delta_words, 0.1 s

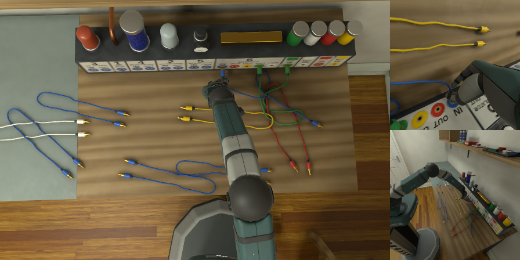R 102 1227 336, 45 58 68, -71 69 -12, 7, tips 16 31 124, 15 62 125, 7 44 68. Base. Camera 1276, 1 99 13, 100 -1 0

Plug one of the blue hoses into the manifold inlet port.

R right 0 tipaway 0 open 1t499500500i500500500m500500504 B500500500
